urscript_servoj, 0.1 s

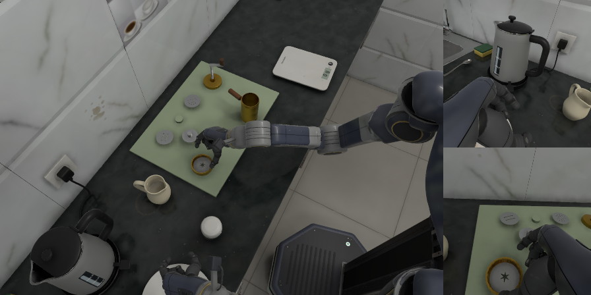R joints 20 31 -43 97 -4 -80 75, 588 -126 974, 31 35 -88, 76 -64 2, 49, tips 15 3 124, 15 90 126, 6 43 74, -9 40 65, -22 40 59. L joints 54 29 -47 111 35 -73 51, 544 209 1051, 33 -63 -71, -89 -46 0, 26, tips 15 -19 124, 15 -75 125, 6 -44 74, -10 -40 66, -22 -39 60. Torso joints 636. Base. Camera 379 317 1881, 16 -46 -87, -96 -27 -3
servoj([0.3472, 0.5378, -0.7467, 1.6872, -0.0697, -1.4047, 1.3042]) # right
rq_move(126) # right
set_thumb([0.015, 0.003, 0.124]) # right
set_index([0.015, 0.090, 0.126]) # right
set_middle([0.006, 0.043, 0.074]) # right
set_ring([-0.009, 0.040, 0.065]) # right
set_little([-0.022, 0.040, 0.059]) # right
servoj([0.9490, 0.5097, -0.8164, 1.9303, 0.6169, -1.2779, 0.8944]) # left
rq_move(186) # left
set_thumb([0.015, -0.019, 0.124]) # left
set_index([0.015, -0.075, 0.125]) # left
set_middle([0.006, -0.044, 0.074]) # left
set_ring([-0.010, -0.040, 0.066]) # left
set_little([-0.022, -0.039, 0.060]) # left
set_torso([0.636])
set_base([0.000, 0.000, 0.0000])

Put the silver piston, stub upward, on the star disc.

servoj([0.3623, 0.5379, -0.7367, 1.6792, -0.0551, -1.3817, 1.2893]) # right
rq_move(162) # right
set_thumb([0.015, 0.015, 0.124]) # right
set_index([0.015, 0.080, 0.126]) # right
set_ring([-0.009, 0.040, 0.066]) # right
set_little([-0.021, 0.039, 0.060]) # right
rq_move(185) # left
set_thumb([0.015, -0.018, 0.124]) # left
set_index([0.015, -0.076, 0.125]) # left
set_little([-0.021, -0.039, 0.060]) # left
set_base([0.000, 0.000, 0.0001])
